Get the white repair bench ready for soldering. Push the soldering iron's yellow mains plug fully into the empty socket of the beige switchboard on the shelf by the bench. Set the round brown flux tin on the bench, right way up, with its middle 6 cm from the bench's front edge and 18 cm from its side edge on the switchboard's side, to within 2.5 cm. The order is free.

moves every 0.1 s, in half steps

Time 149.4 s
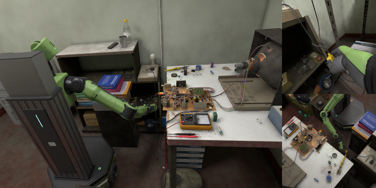C532 R496734559468566568593506537031t523564610i521617619m503602626r490540566e464664460

R465462514492470484500
R465460516494468483500
R466460518494466483500
R466460518494466481500
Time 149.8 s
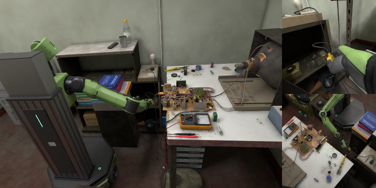C532 R488726562463574557582497557031t523564610i521617619m503602626r490540566e470654461

R468462517494466481500
R468462519494468483500
R470464518494468483500
R470464518495468485500
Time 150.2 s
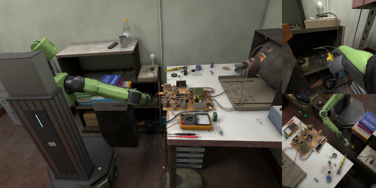C532 R482720565461580546568491573031t523564610i521617619m503602626r490540566e474643466

R470464518495466485500
R472464518495466485500
R474466517495466485500
R477466518498466486500
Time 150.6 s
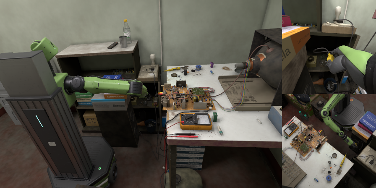C532 R476712569461587531544488589031t523564610i521617619m503602626r490540566e478631473

R480466517498466486500
R486466515498464488500
R492464513501464489500
R495462510503464491500
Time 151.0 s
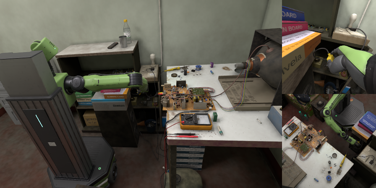C532 R473705571462590521518485597031t523564610i521617619m503602626r490540566e479622481

R501458510504464492500
R507452508506464494500
R515440514510466492500
R523428520511468490500
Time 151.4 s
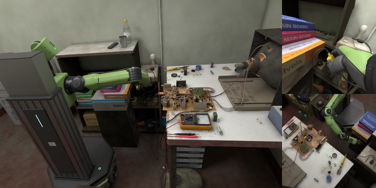C532 R475694574463592516492479597031t523564610i521617619m503602626r490540566e479616486

R530418528512474486500
R536416532513480481500
R540416539513486477500
R542418543513492475500
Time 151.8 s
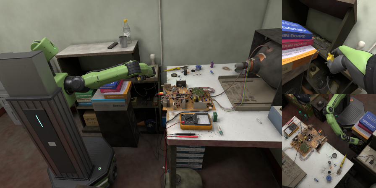C532 R484677581475595520475474593031t523564610i521617619m503602626r490540566e477607491

R543424547510498472500
R547430548508502468500
R553440546508506466500
R558454542506510467500
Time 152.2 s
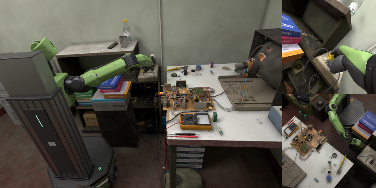C532 R495663590498597526471475592031t523564610i521617619m503602626r490540566e474597497

R563468538503514465500
R562480534501514466500
R560492529501514466500
R558502523500514468500
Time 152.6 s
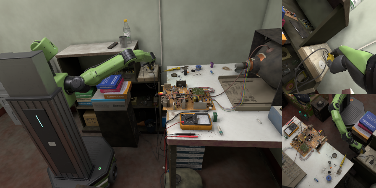C532 R509659597524594525475481595031t523564610i521617619m503602626r490540566e471593504

R552510517497512472500
R540514514496510476500
R528512510496506482500
R518508505498504488500
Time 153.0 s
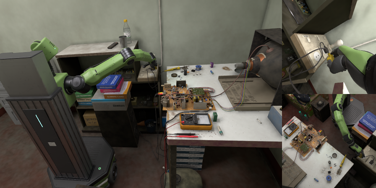C532 R518662599540589520479488597031t523564610i521617619m503602626r490540566e469593510

R509504501
hold
R500500500
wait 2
R500508500e500510500
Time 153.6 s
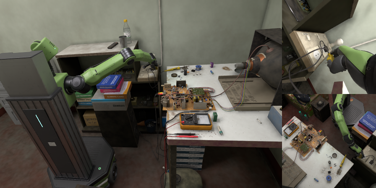C532 R519662599541589520479488597031t523564610i521617619m503602626r490540566e469593511

R500522500e500524500
R500534500e500534500
R501528502e500530500
R500514500
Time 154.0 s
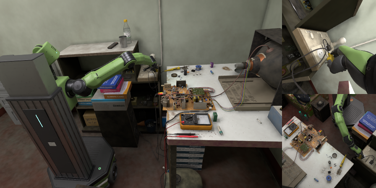C532 R519668599541589520479488597031t523564610i521617619m503602626r490540566e469599511

hold
hold
R498500501
hold
R498502501
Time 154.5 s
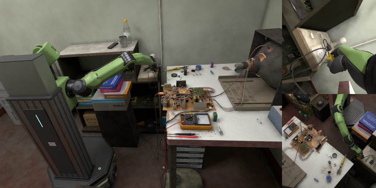C532 R519668599541589520479488597031t523564610i521617619m503602626r490540566e469599511

R499512498503506501500
R497524497507514502500
R483524493510510505500
R467514490511500507500
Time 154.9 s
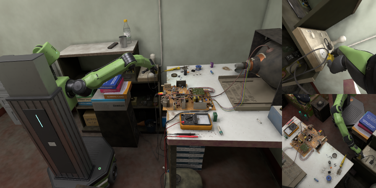C532 R516673598540589522485482597031t523564610i521617619m503602626r490540566e470601509

R457504491510492505500
R453502497509492503500
R451502499509494503500
R452502501509494501500
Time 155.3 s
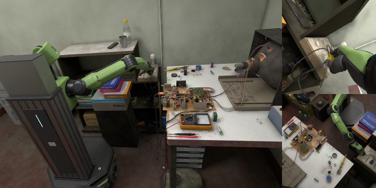C532 R508673598537588529482476595031t523564610i521617619m503602626r490540566e472602501

R452502501508496499500
R453502503508500498500
R465502507
R480500511499504498500
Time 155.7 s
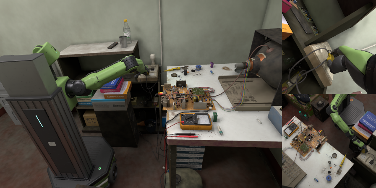C532 R499674599538586534480472594031t523564610i521617619m503602626r490540566e473602499

R505496515494504500500
R527496518487504500500
R536494520487504500500
R533496519489506499500
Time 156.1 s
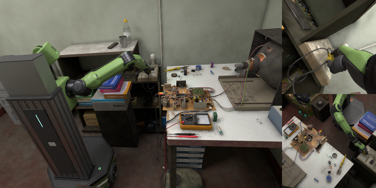C532 R504673603540588526484479596031t523564610i521617619m503602626r490540566e469598507

R528496514493506498500
R521496514495504497500
R516496511497504497500
R511498509497504499500
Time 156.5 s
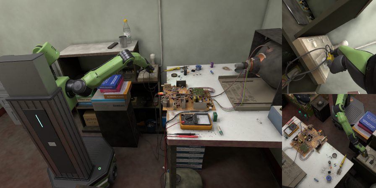C532 R508672605542588521487483598031t523564610i521617619m503602626r490540566e466597514

hold
R503500501499500498500
hold
hold
hold
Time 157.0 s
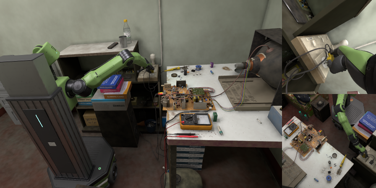C532 R509673605542588520487484598031t523564610i521617619m503602626r490540566e466597515

R499498485503496501500
R501498470503492503500
R499500458507488508500
R494504456509486510500
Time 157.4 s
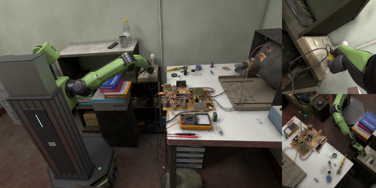C532 R509673599538589526481479596031t523564610i521617619m503602626r490540566e470599507

R481504466508484512500
R470504478504484513500
R460502492502486512500
R458502499502490508500
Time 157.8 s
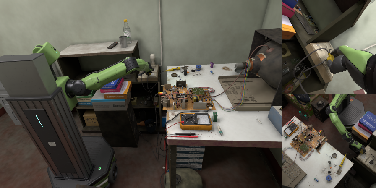C532 R501674596527590533473474593031t523564610i521617619m503602626r490540566e474603498

R457502504505496503500
R464502506508502498500
R486500509507510489500
R512498511505516484500
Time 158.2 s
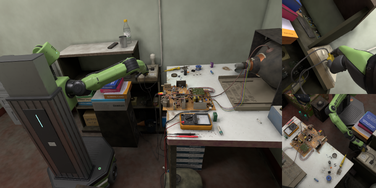C532 R496674597530588536474471592031t523564610i521617619m503602626r490540566e474604496

R530494515496516489500
R538492519488512496500
R535492524486508496500
R529494524488508496500
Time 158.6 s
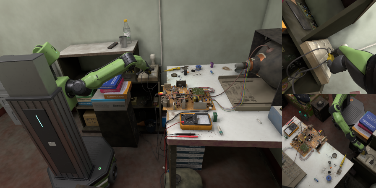C532 R504673601538588528481478596031t523564610i521617619m503602626r490540566e471599505

R526496521491508497500
R521498518493506498500
R515498514495504497500
R509498510497504497500
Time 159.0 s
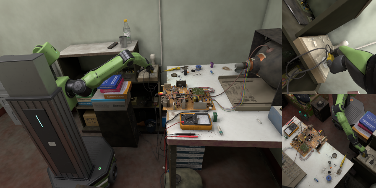C532 R509672605541589521485484598031t523564610i521617619m503602626r490540566e467597514

R506498504
hold
hold
R498498501
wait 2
R500504500
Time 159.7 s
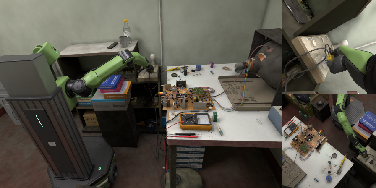C532 R509672605542588520486484598031t523564610i521617619m503602626r490540566e466597515

R498508501497500499500
R498510501497502499500
R498510501
R498510501497502499500
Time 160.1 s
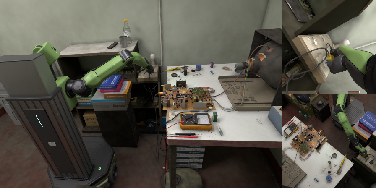C532 R509674605543588519487485598031t523564610i521617619m503602626r490540566e466598516

R498510501
R498508501
R500508500
hold
hold
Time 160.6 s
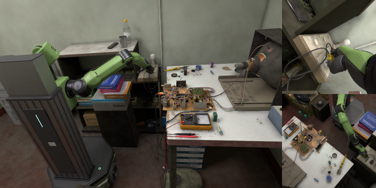C532 R509675605543588518487486598031t522564610i521617619m502602626r490540566e465598517

R499516498498502501500
R499524498496502499500
R499532496496502499500
R501534496495504497500
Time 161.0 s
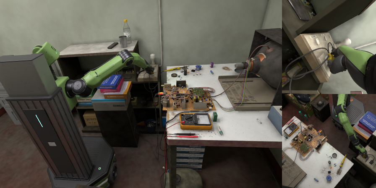C532 R509677605544588517488487598031t522564610i521618619m502603626r490540566e465598518

R500540494494504500500
R500548494492502501500
R501554496490502501500
R501554496488502502500
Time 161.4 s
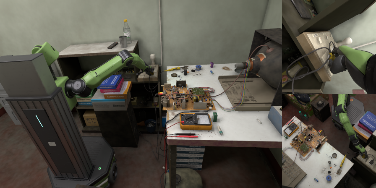C532 R508680604546587516491487599030t519567607i523619618m500606625r490540566e465599519

R503550497
R505552496488502502500
R505552496
R507550496t508519476
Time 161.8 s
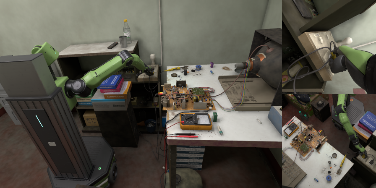C532 R508680604547587517491486599029t519570605i522620618m499609624r490540566e465599518

R508550493
R508550491
hold
R507546496487500504500
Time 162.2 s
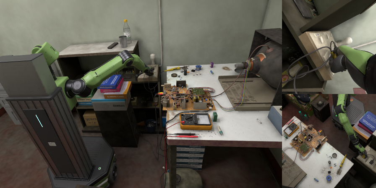C532 R508680603547587517491485599029t521572603i522621617m499610624r490540566e466599518

R506534500487498504500
R506520504489496504500
R506504506493496504500
R505492509495496504500
